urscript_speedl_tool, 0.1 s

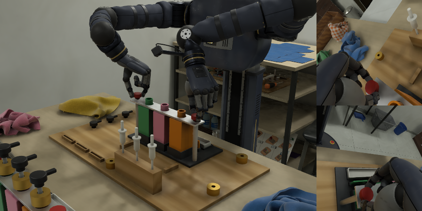R -65 412 1213, -1 100 0, 99 1 13, 10, tips 11 28 124, 16 62 125, 7 44 68, -10 40 61, -21 40 55. L 105 413 1028, 1 100 0, -28 0 96, 9, tips 16 -30 124, 15 -65 125, 7 -43 70, -10 -40 62, -21 -40 56. Base. Camera 1371, 0 35 94, 100 0 0

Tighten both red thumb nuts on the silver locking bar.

speedl(in_tool([-0.005, 0.004, 0.001, -0.06, 0.06, 2.01]), a=5) # right
rq_move(255) # right
set_thumb([0.000, 0.000, 0.000]) # right
set_index([0.000, 0.000, 0.000]) # right
set_middle([0.000, 0.000, 0.000]) # right
set_ring([0.000, 0.000, 0.000]) # right
set_little([0.000, 0.000, 0.000]) # right
speedl(in_tool([0.000, 0.001, 0.009, 0.01, -0.01, 1.85]), a=5) # left
rq_move(255) # left
set_thumb([0.000, 0.000, 0.000]) # left
set_index([0.000, 0.000, 0.000]) # left
set_middle([0.001, -0.001, -0.016]) # left
set_ring([0.001, 0.000, -0.016]) # left
set_little([0.000, 0.000, 0.000]) # left
set_base([0.000, 0.000, 0.00])
